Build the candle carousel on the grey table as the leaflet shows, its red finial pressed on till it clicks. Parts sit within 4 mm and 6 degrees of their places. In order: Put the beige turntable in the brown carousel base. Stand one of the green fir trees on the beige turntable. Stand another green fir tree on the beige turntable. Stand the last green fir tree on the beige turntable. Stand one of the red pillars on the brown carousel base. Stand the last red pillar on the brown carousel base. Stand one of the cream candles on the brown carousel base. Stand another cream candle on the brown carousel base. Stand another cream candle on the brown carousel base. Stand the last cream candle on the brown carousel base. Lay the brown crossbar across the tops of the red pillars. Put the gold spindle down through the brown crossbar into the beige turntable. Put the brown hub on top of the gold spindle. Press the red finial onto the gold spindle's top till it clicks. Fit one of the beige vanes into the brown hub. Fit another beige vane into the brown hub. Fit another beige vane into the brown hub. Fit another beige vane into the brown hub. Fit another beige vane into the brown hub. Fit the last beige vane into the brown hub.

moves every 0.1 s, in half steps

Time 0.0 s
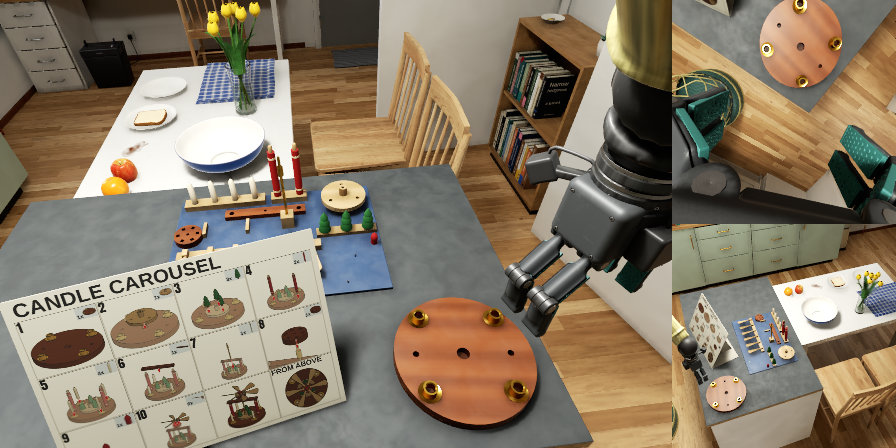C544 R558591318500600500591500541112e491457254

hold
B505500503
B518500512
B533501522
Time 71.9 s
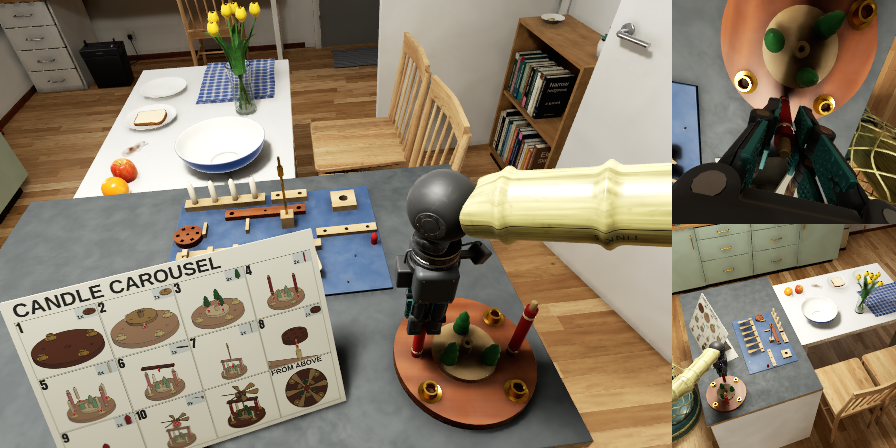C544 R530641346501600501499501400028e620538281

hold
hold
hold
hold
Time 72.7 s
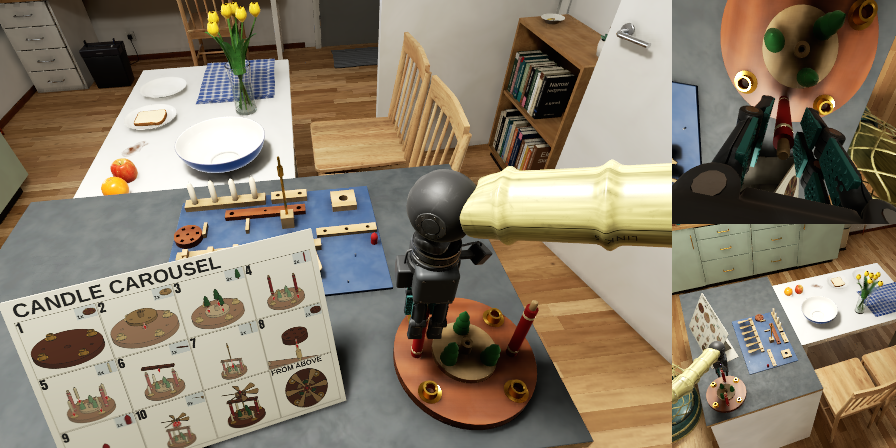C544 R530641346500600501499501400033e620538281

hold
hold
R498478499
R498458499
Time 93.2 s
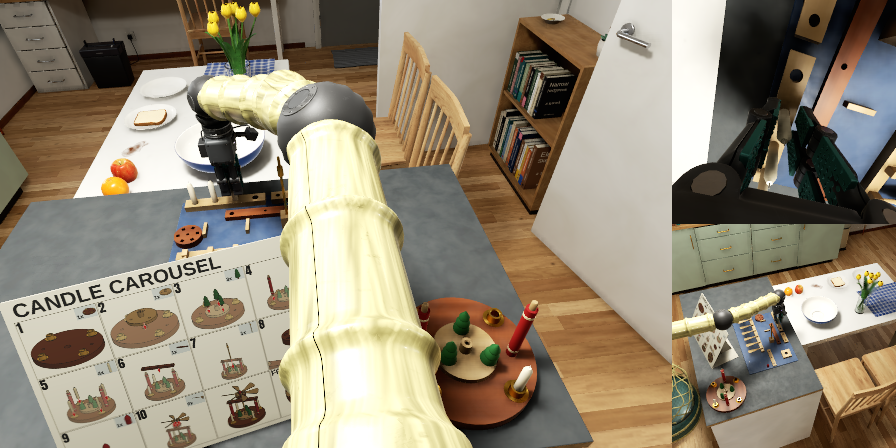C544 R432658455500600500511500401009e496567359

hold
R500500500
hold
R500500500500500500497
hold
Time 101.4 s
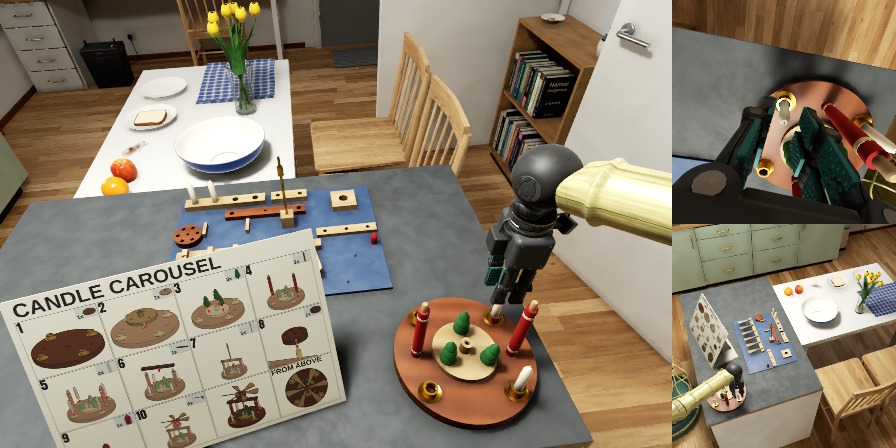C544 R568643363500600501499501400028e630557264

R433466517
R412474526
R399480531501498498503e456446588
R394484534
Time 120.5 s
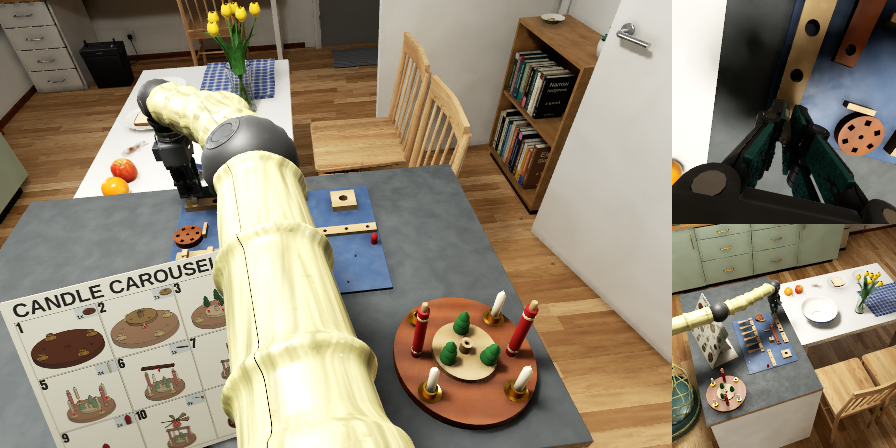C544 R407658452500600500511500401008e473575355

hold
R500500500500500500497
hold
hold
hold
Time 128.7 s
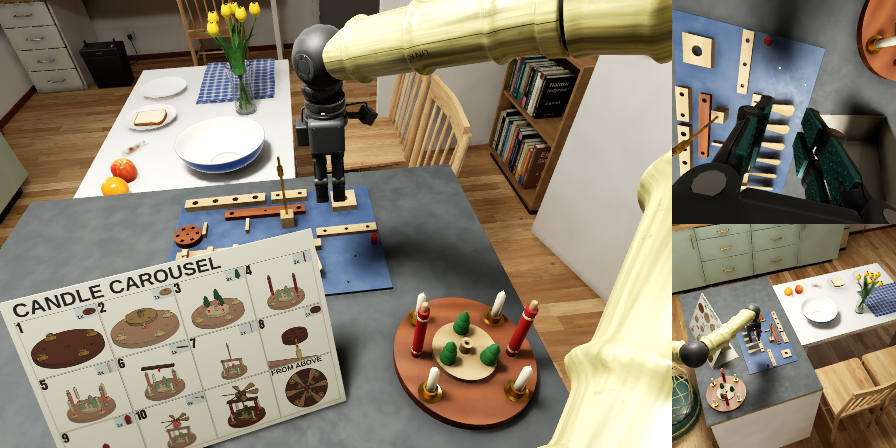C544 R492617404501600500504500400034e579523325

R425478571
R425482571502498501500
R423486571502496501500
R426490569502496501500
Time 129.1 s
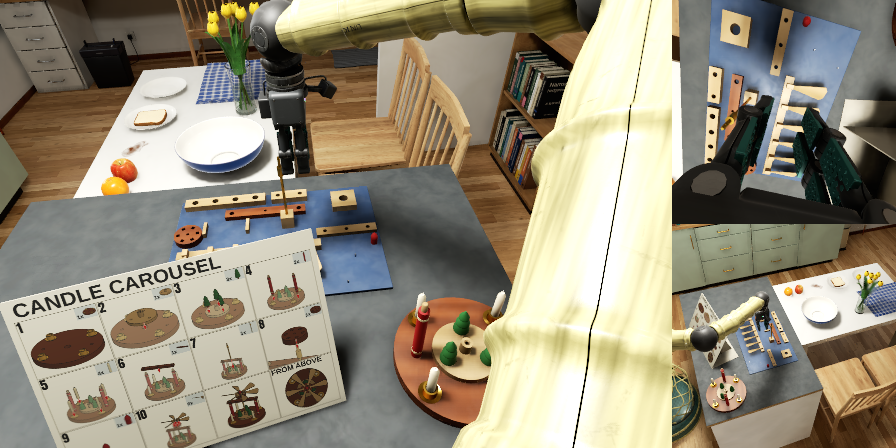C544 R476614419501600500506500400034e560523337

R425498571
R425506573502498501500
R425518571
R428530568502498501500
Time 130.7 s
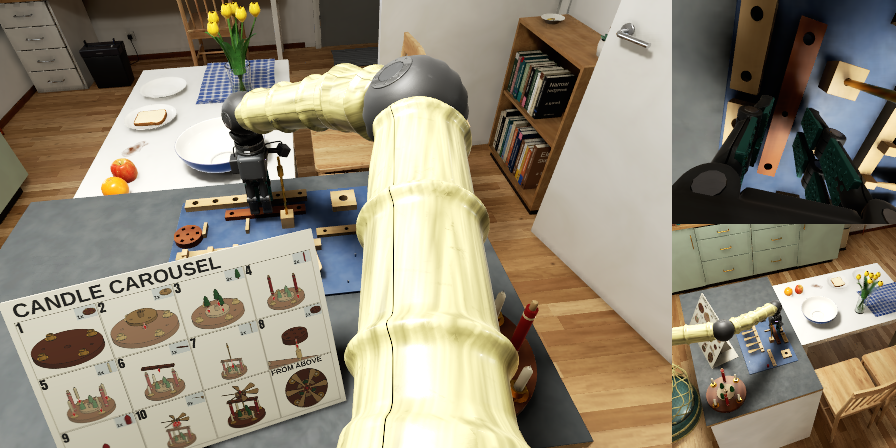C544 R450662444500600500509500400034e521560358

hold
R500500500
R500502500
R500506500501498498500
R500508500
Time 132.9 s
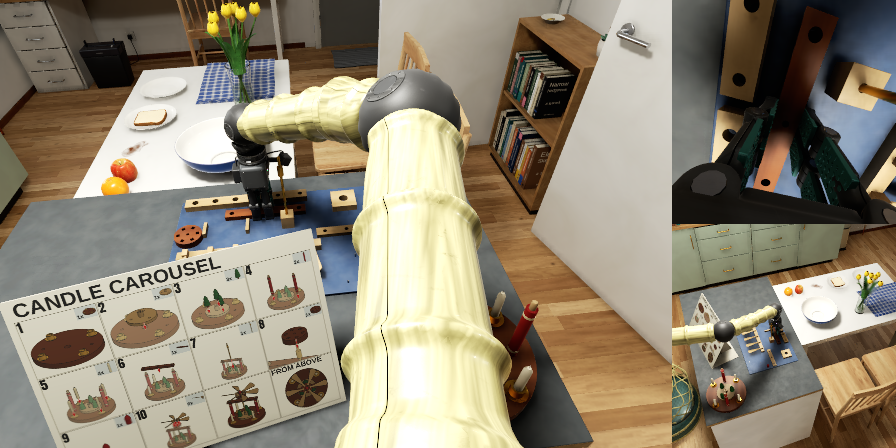C544 R450668445501600500509500400025e520564358

R500498500500500500494
hold
hold
hold
R498476499
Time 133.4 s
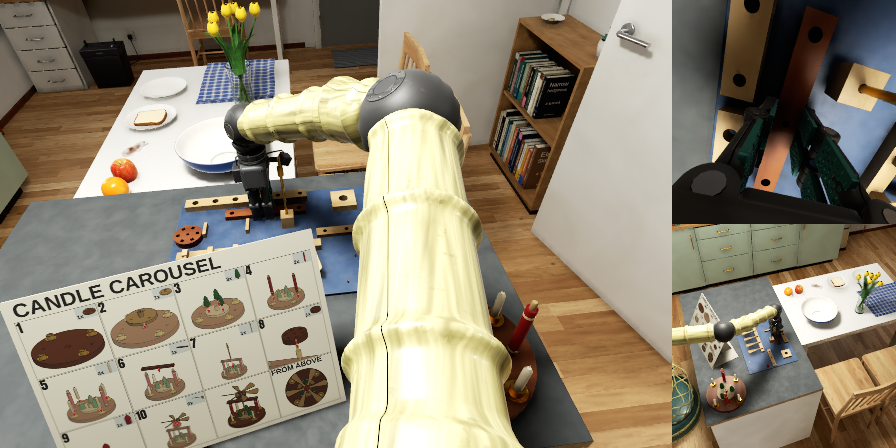C544 R451668444501600500509500400025e520564358

R498450499
R500422500e510448494
R501408498
R500396500
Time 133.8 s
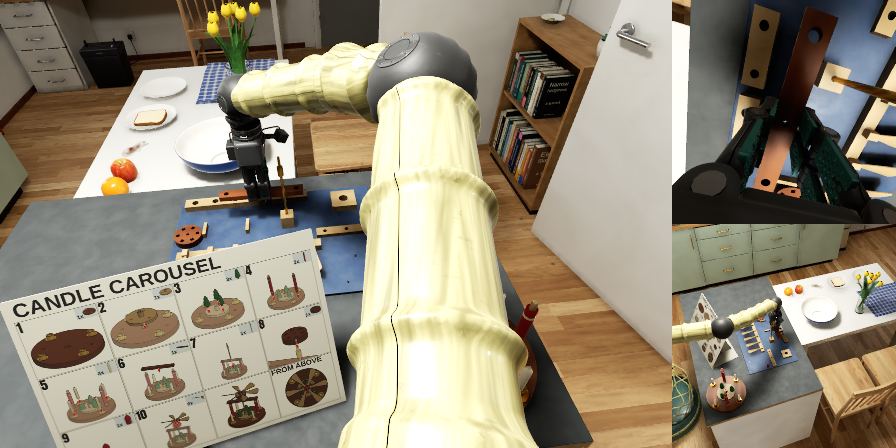C544 R450653445500600501509501400025e522554357

R500394500
R500392500
R503396495
R518402480
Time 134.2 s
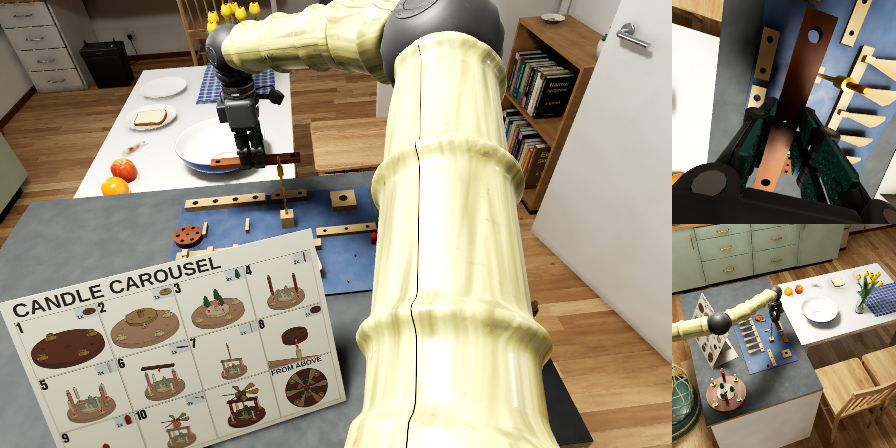C544 R451627444500600501509501400025e525541355

R533408468
R550426451500502500500
R562440440
R567454433498502499500
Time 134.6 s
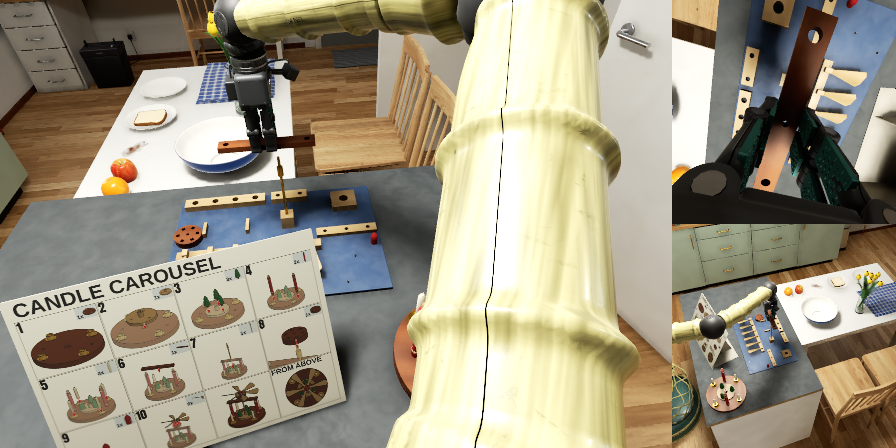C544 R463611432501600502508502400025e540528347

R572464430e589458453
R573474428498502501500e590466451
R573480426
R576486425498502499500
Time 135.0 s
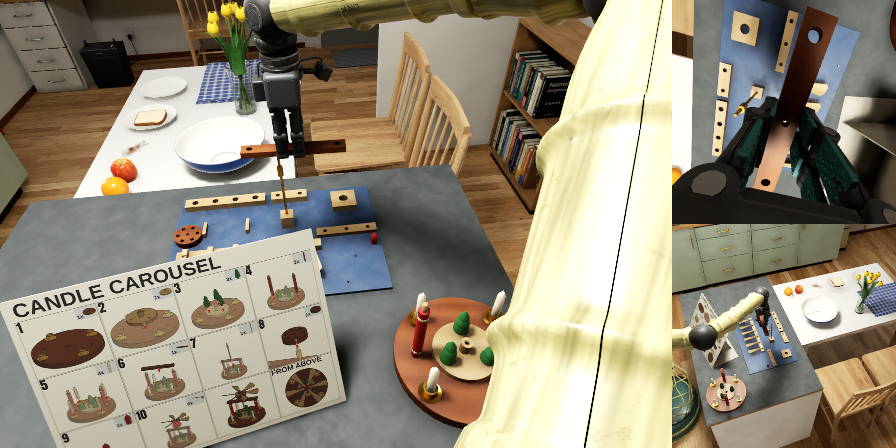C544 R478606416500600502507502400025e560521336

R578490424
R576494423498504499500
R576498425
R578500425
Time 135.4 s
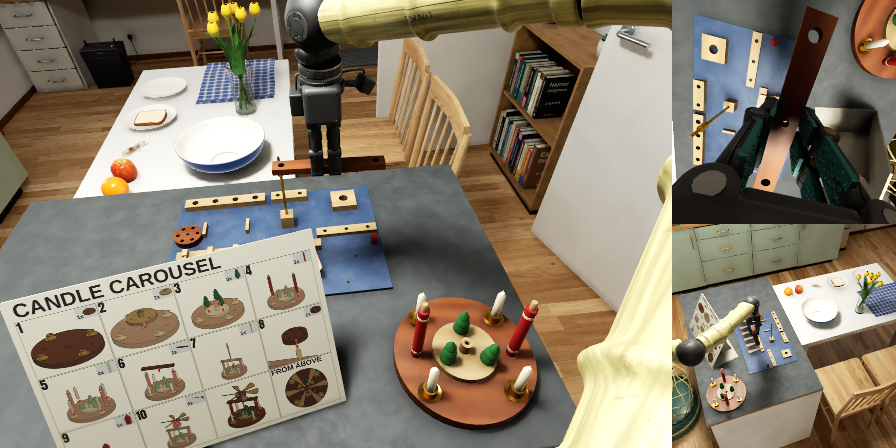C544 R495604400500600502505502400025e580518323

R576504425498502499500
R576506425
R576508423498502499500
R576512423498502499500
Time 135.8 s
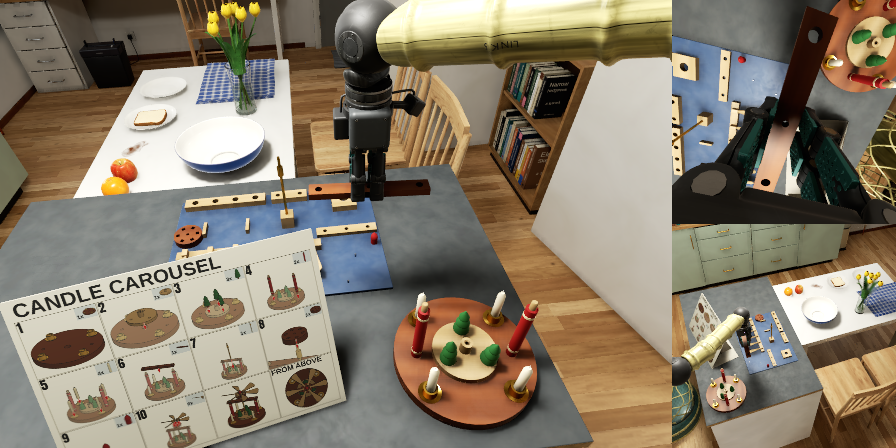C544 R512605383500600502504502400025e598521307

R576514425498502499500
R575516427499502498500
R574520424499502498500
R574522424498502499500
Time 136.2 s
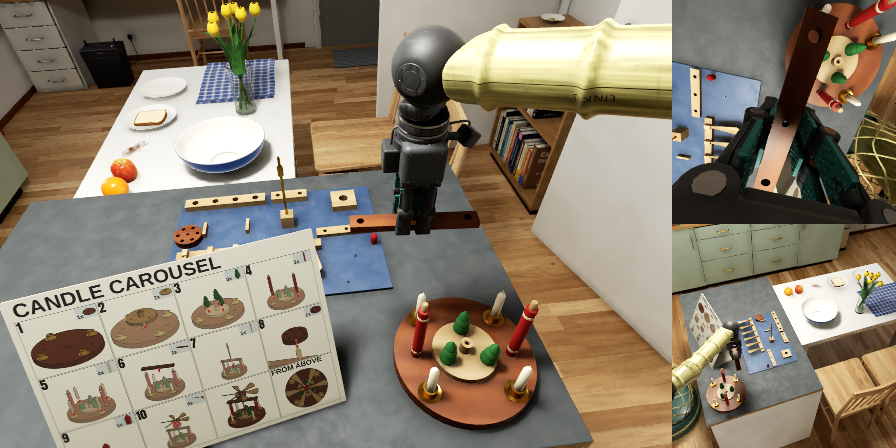C544 R528609367500600502502502400025e614529289

R573526426498502499500
R571532428498502499500
R568538431
R560542439499502498500
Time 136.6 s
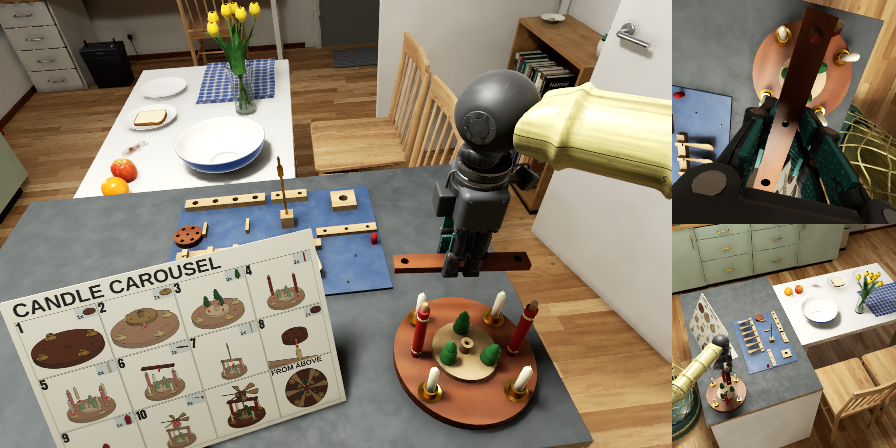C544 R544616352500600502501502400025e627546268

R549546449499502498500
R532542467
R515534483
R505520495
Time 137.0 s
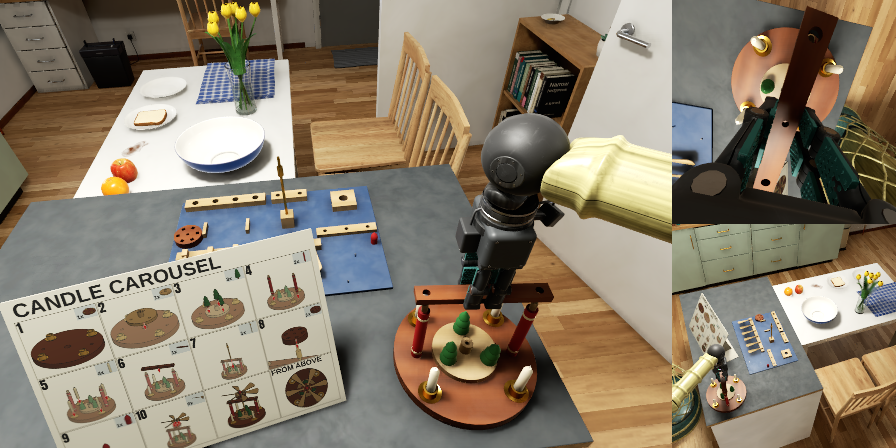C544 R550624346500600501500501400025e631558258

hold
hold
hold
R498500499
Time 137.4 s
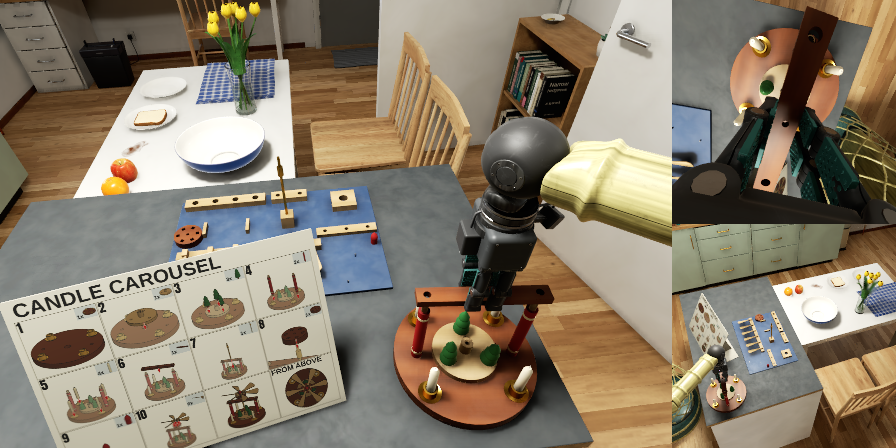C544 R550625346501600501500501400025e632558258

R498504499
R501508498500502500500
R501510498
R498508499
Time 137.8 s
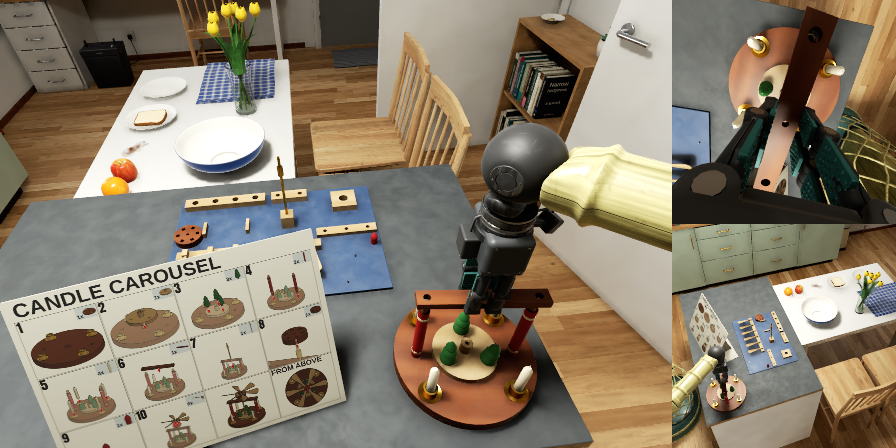C544 R550627346501600501499501400025e632559258

R498508499
R498508499
R498508499
R500508500
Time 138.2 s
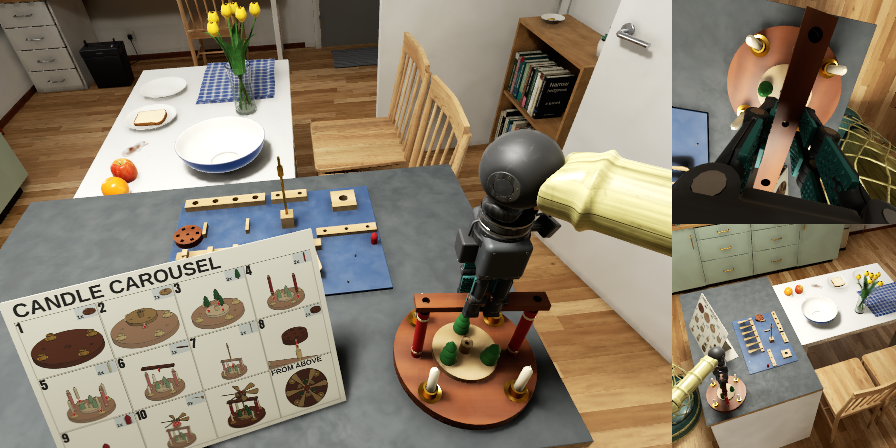C544 R550629346501600501499501400025e632559258

R500508500
R498508499
R498508499
R498508499
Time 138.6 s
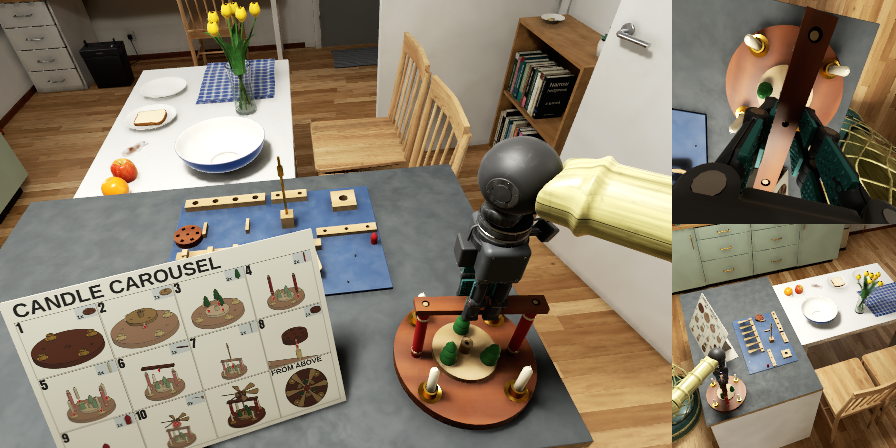C544 R550631346501600501499501400025e631559258

R498508499
R498506499
hold
hold
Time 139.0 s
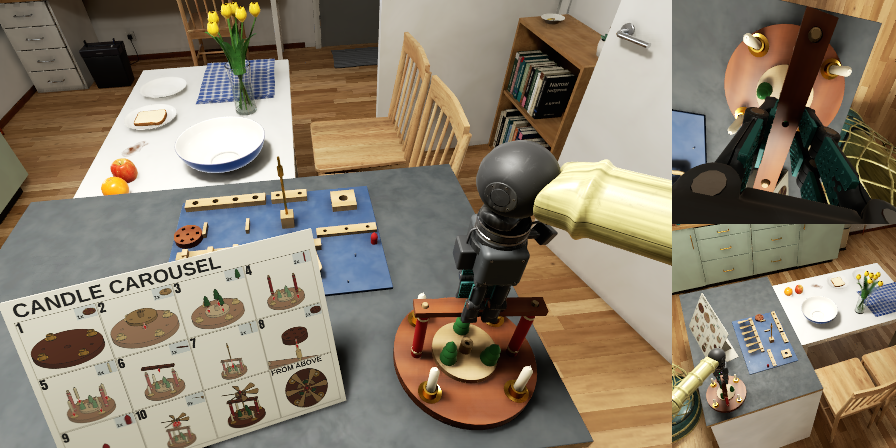C544 R550632346501600501499501400025e631559259

R500500500500500500514
hold
hold
hold
hold
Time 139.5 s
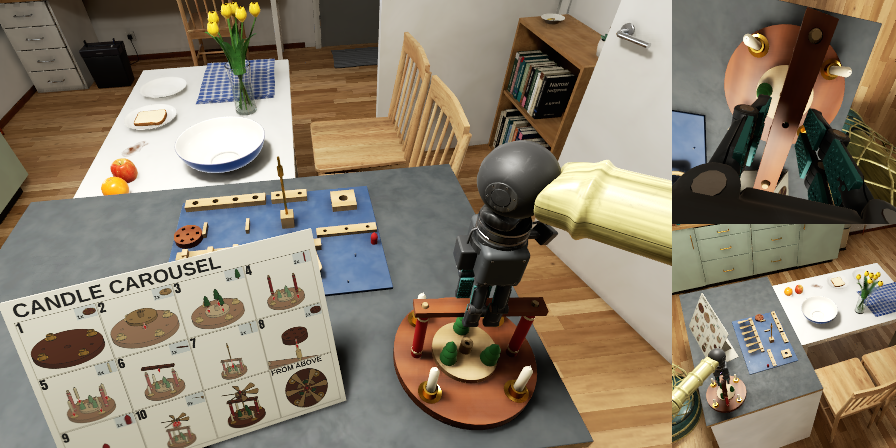C544 R550632346501600501499501400039e631559258

hold
R496480501
R490460508
R470454527500498500500
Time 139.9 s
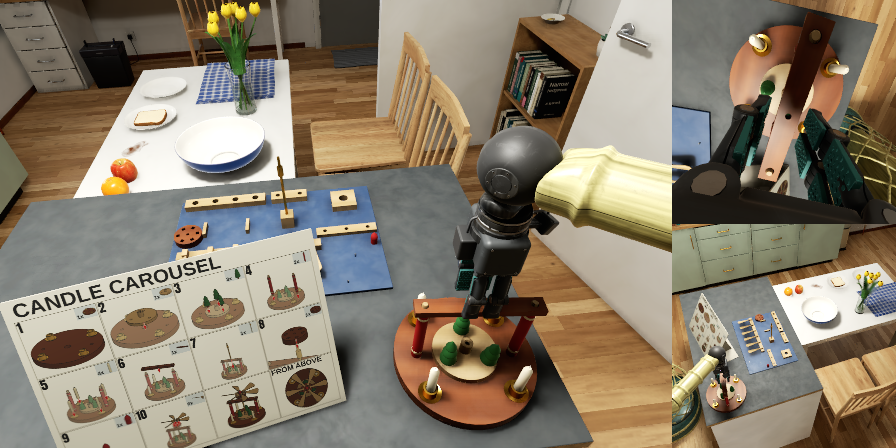C544 R549627347500600501499501400039e631557259

R452458549e471432571
R437466564501498498500
R430472570500498500500
R430474570500498500500
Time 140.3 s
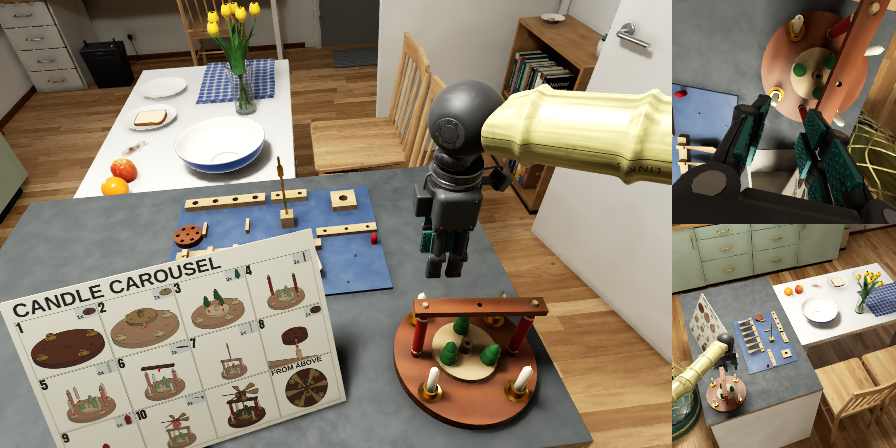C544 R535620362501600501501501400039e622540278

R429478572500496500500
R429482574
R429482574501498502490
R429484574501498502500
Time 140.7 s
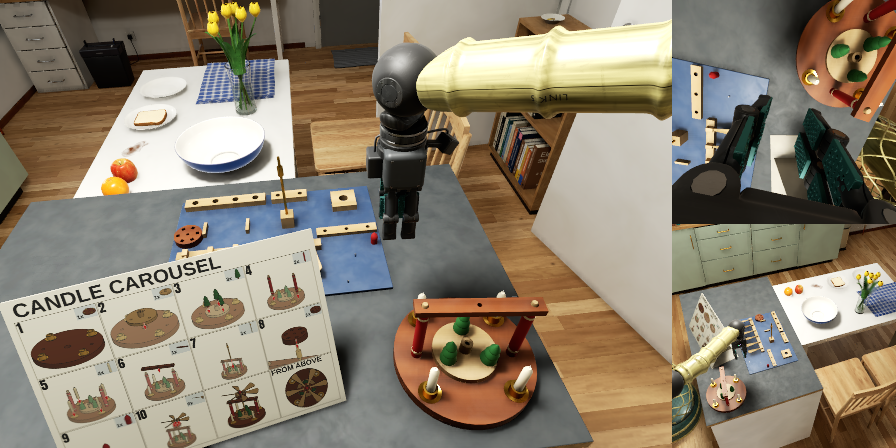C544 R520615378501600500503500400032e607527298

R429486574502496501500e432476577
R429488574
R429490574502498501500
R429490574502498501500
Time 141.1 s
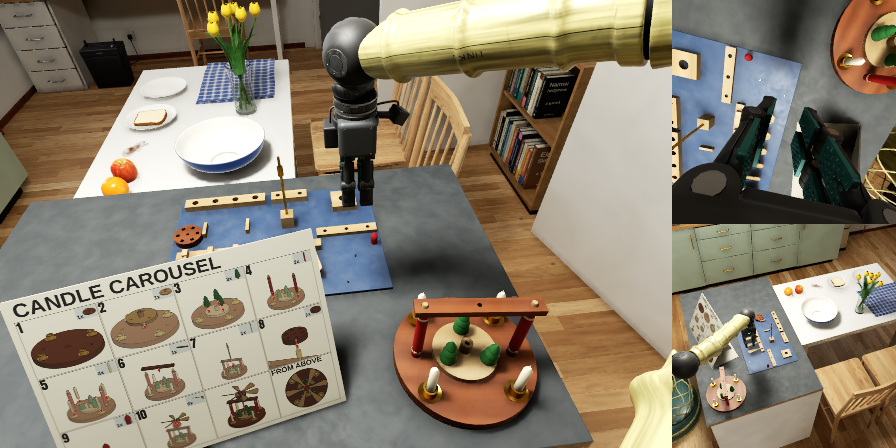C544 R504613394501600501505500400029e591522315

R429490574502498501500
R428492576502496501500
R430496575
R430496577502498501500
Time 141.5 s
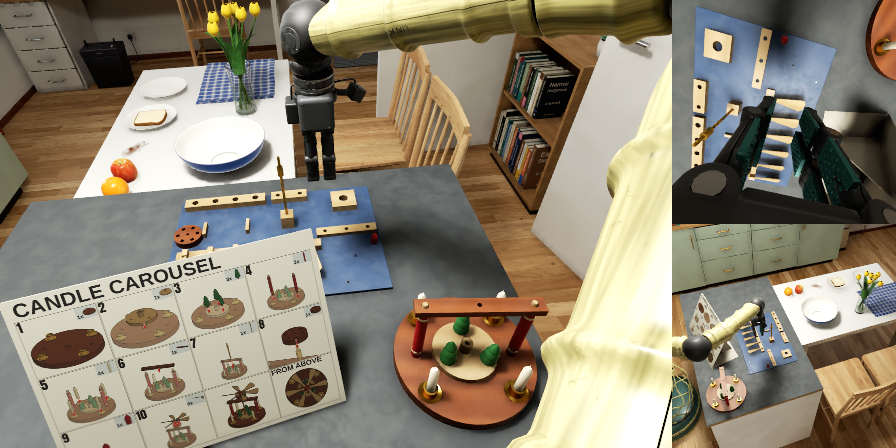C544 R488611411501600500507500400029e573521329

R430498577502498501500
R428502576502496501500
R431506573
R439510567502498501500
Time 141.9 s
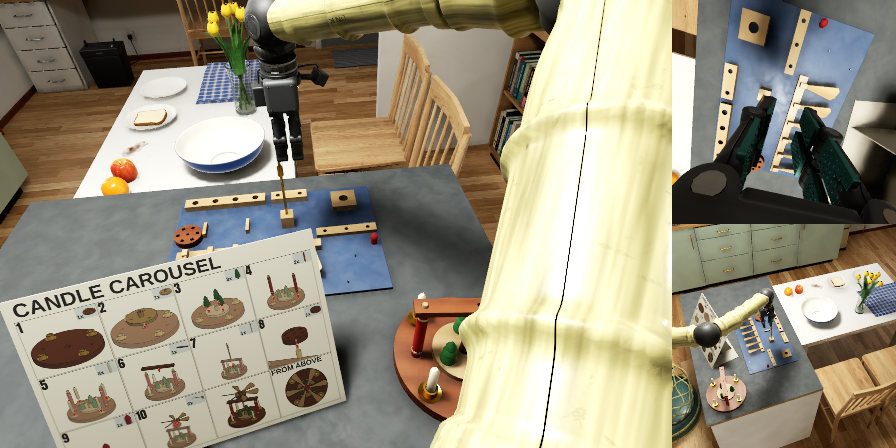C544 R473612427501600500510500400029e554524341

R448516556502498501500
R465518538
R481520524
R495512511
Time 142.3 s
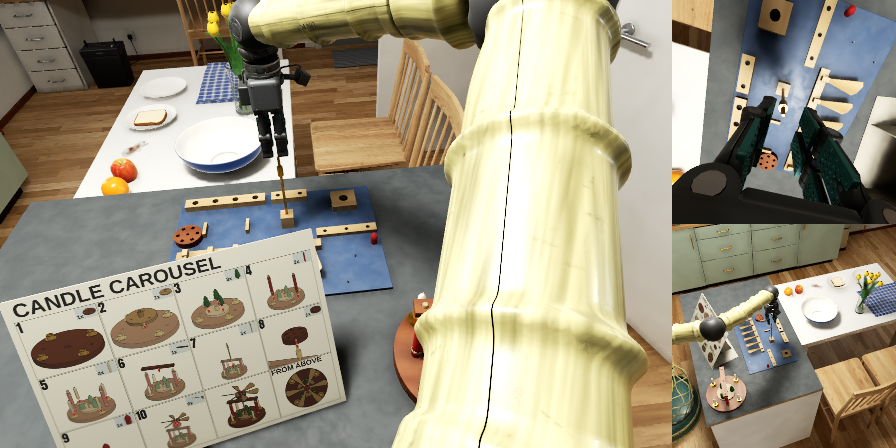C544 R466616435500600500510500401029e543529347

hold
hold
hold
R502524501
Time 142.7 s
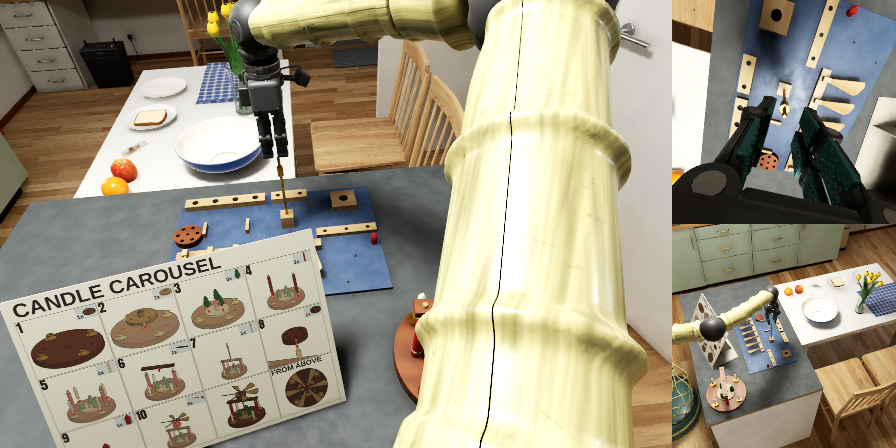C544 R466617435500600501510501401029e543530347

R504548501
R504560501
R502556501
R501546498
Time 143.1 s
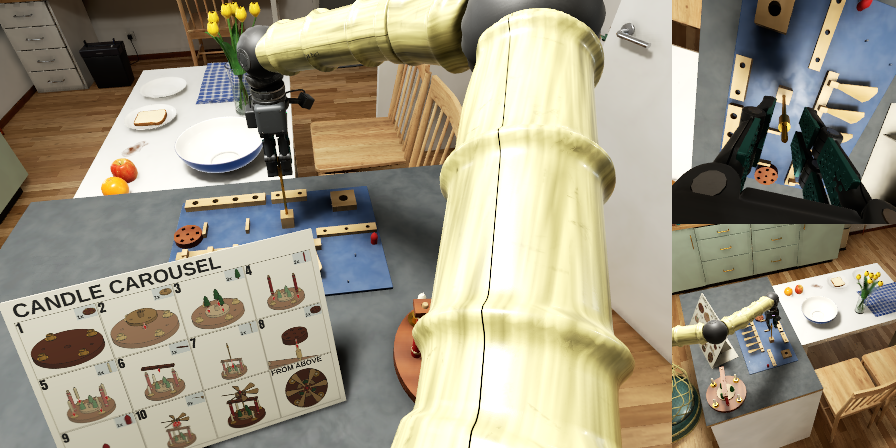C544 R467629435500600501510501401029e543535349

R498532499
R498516499
hold
hold
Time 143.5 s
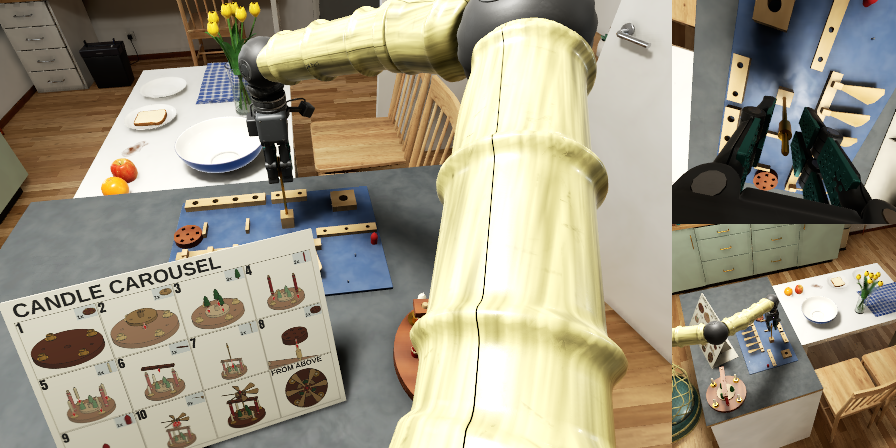C544 R466632435500600501510501401029e542537350

R501498498500500500477
hold
hold
hold
hold
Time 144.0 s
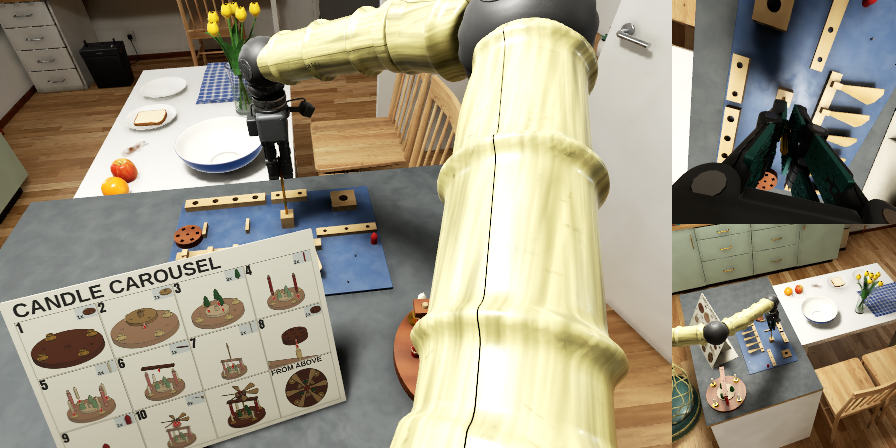C544 R467632435500600501510501401007e543537350

R498500499500500500497
hold
hold
hold
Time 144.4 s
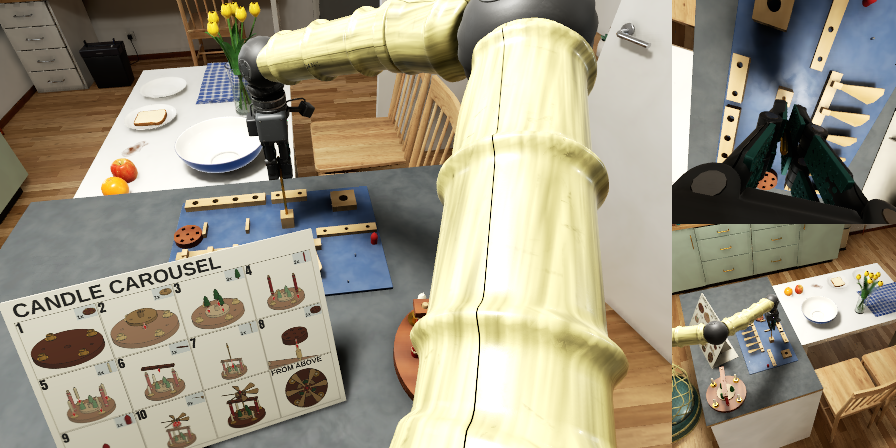C544 R466632435500600501510501401006e542538350

R500478500
R500458500
R498442499
R502442494
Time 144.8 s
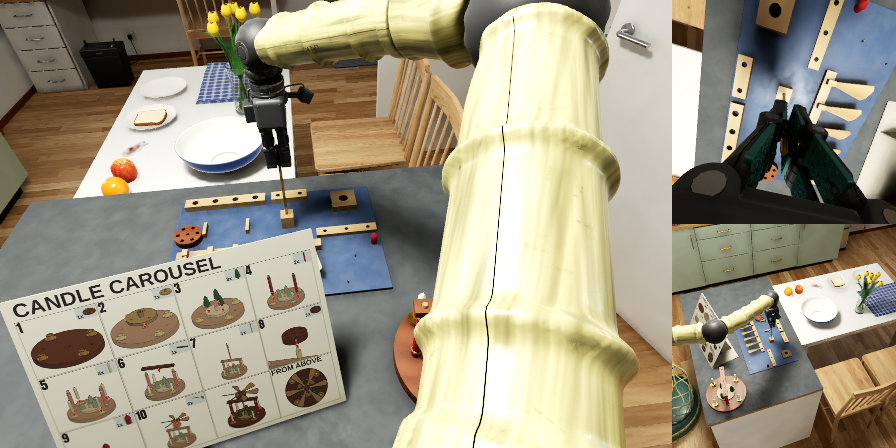C544 R466623435500600501510501401006e543534348

R518440478
R537444460
R557448443500502500500
R566454431
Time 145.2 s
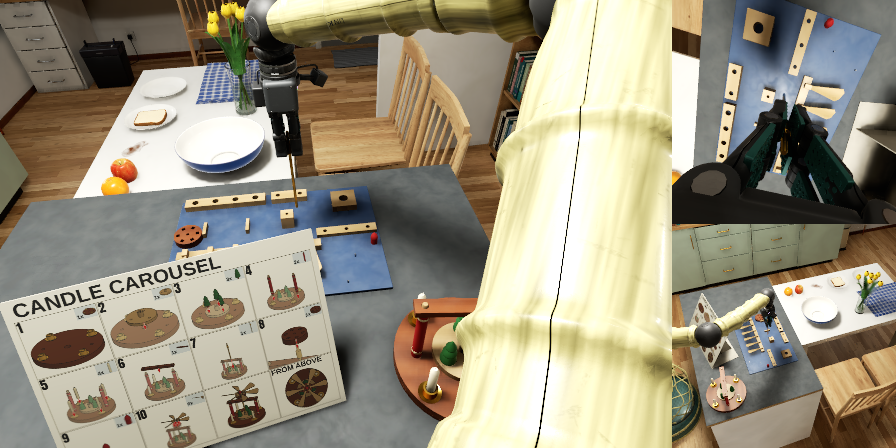C544 R476612425500600502510501400006e554526342

R567458427498504499500
R570460425
R570464425498502499500
R572466424498502499500
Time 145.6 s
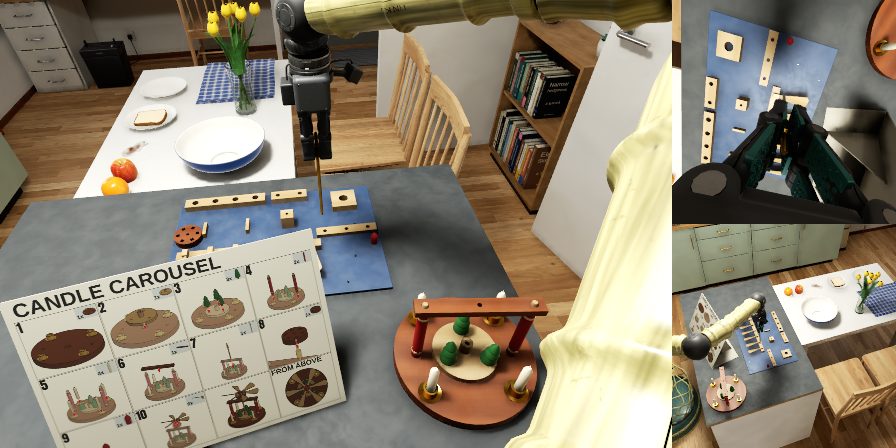C544 R491603409500600502508502400006e573519329

R572468422498504499500
R572470424
R572472422498502499500
R572472422498502499500
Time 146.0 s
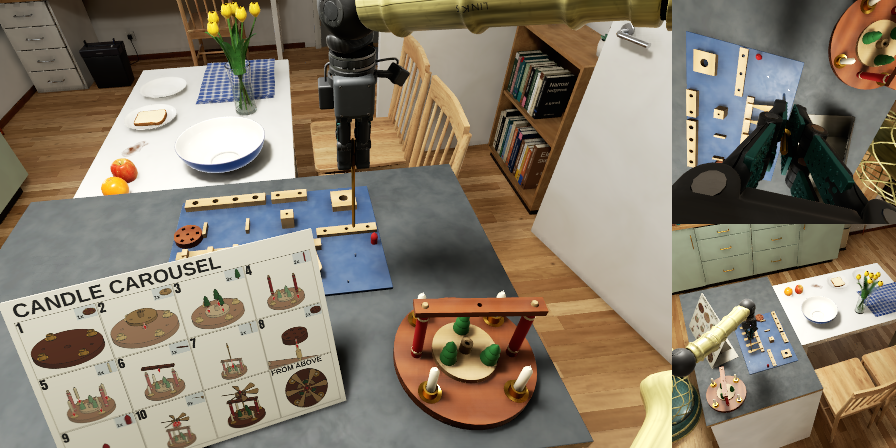C544 R507597392500600502506502400006e591518313

R572472422498504499500
R572474422
R572478422498502499500
R572478422498502499500
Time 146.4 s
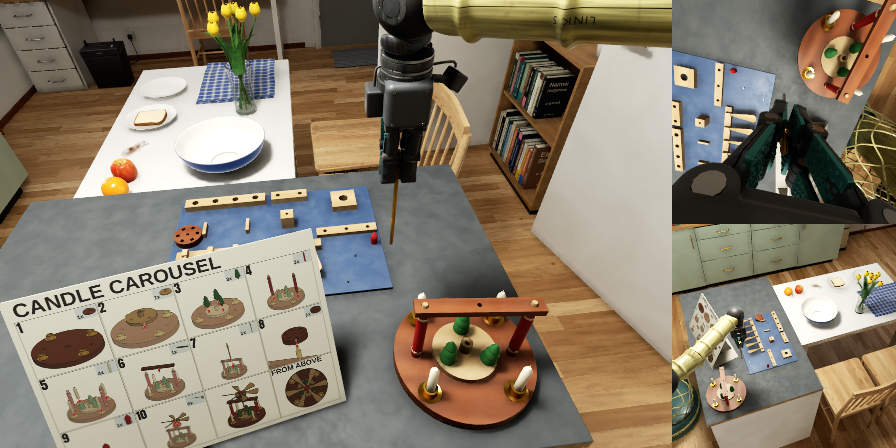C544 R523592375500600502503502400006e607521294

R572480422499504498500
R572482422
R572484422498502499500
R572488422498502499500
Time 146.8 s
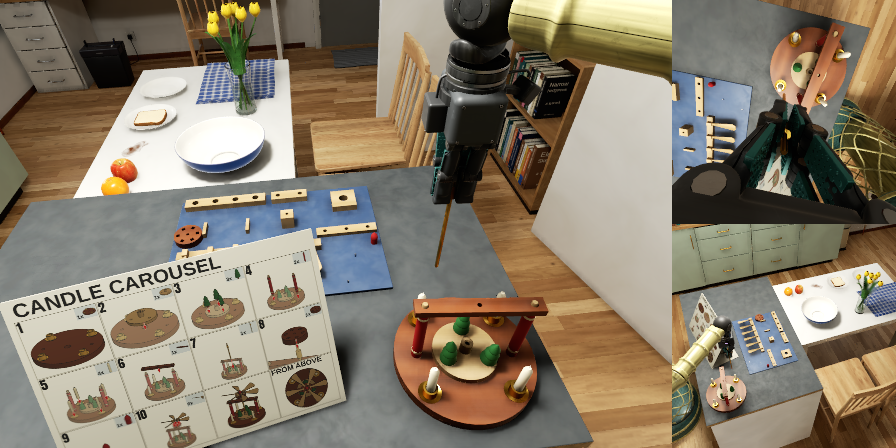C544 R539588358500600502501502400006e622533274

R569496427498504499500
R558502437
R540510457
R523516475
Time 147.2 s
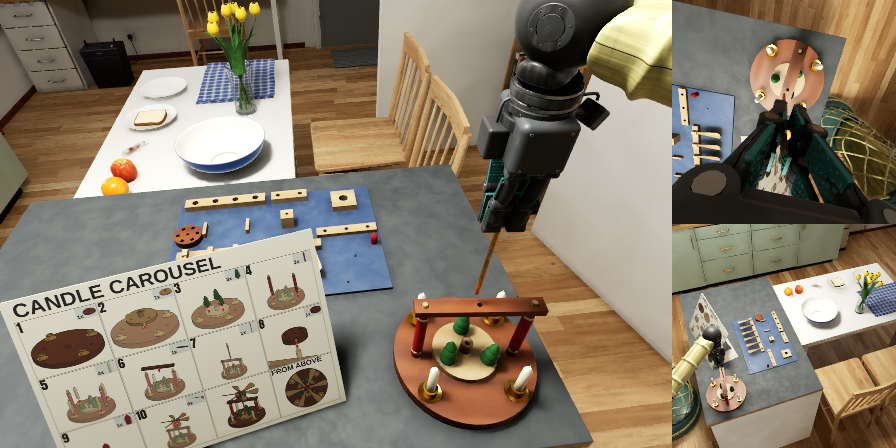C544 R550589346500600502500502400006e630549259

R509512488
hold
R498500499
hold
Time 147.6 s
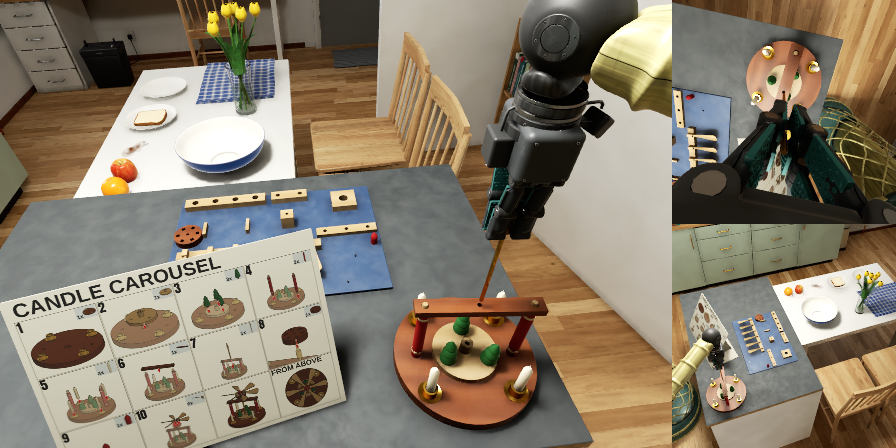C544 R551591345500600501500501400006e631552257

hold
hold
R498500499
R500504500
R499508502
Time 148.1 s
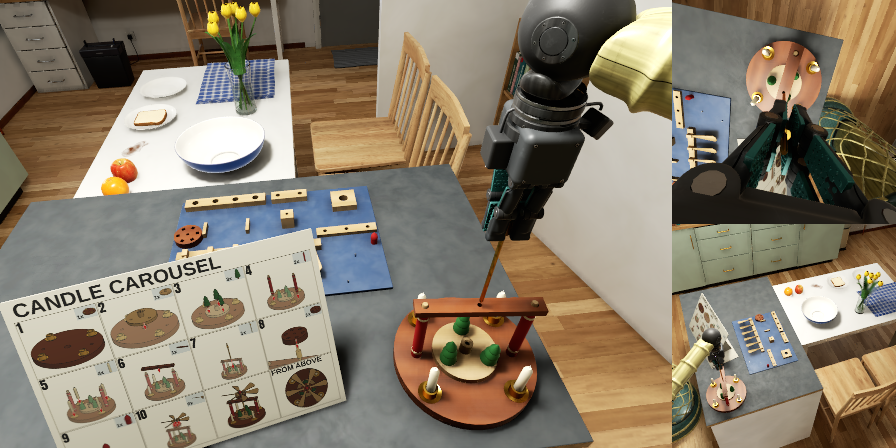C544 R551591345500600501500501400006e631552257

R499508502
R498506499
R499506498
R498506499
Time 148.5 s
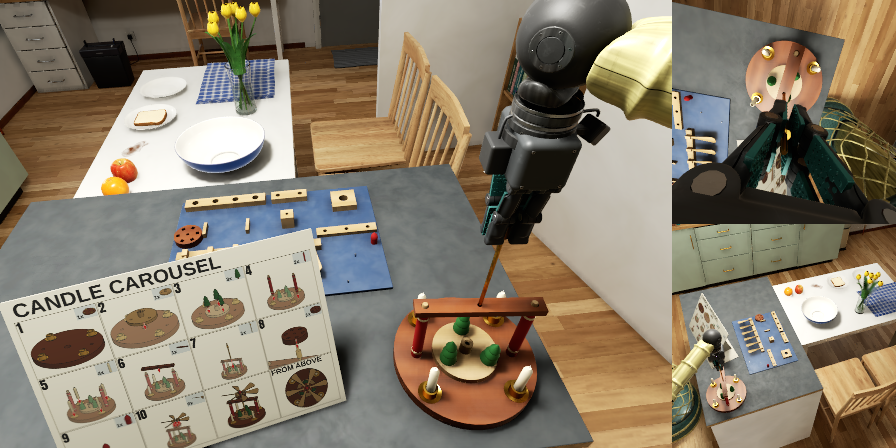C544 R551593345500600501500501400006e631553257

R498508499
R498508499
R498506499
R498504499
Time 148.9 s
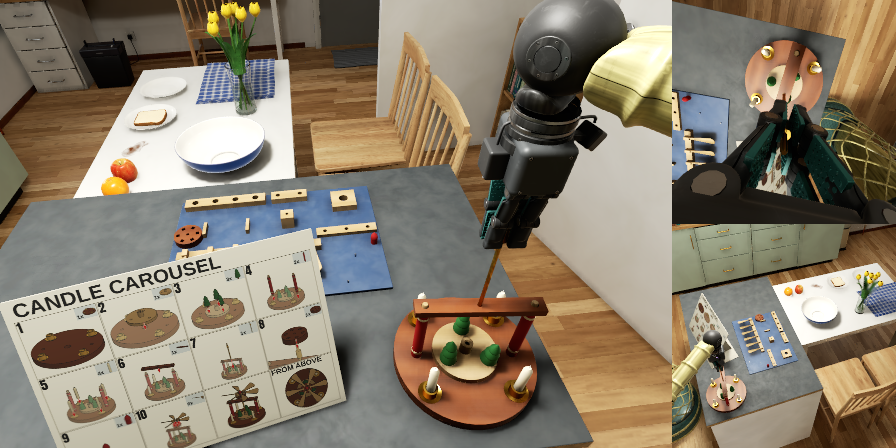C544 R551595346500600501500501400006e631553257

hold
hold
hold
R500522500
R500548500
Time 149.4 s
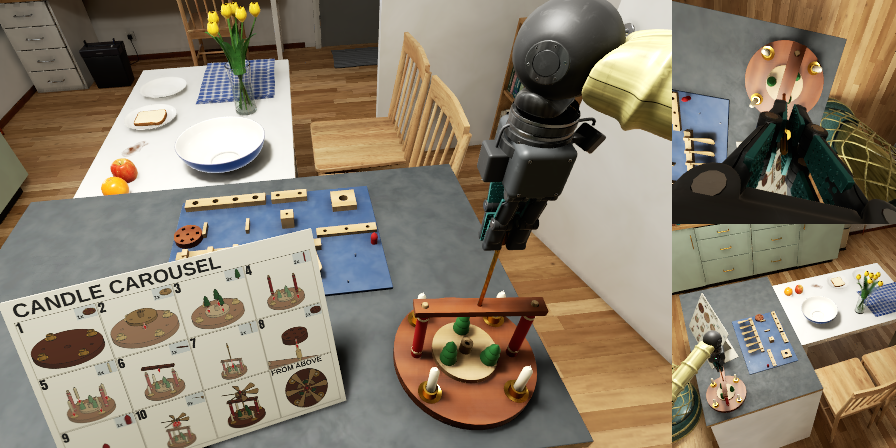C544 R551596346500600502500502400006e631554257

R500564500
R498566499
R498564499
R498554499
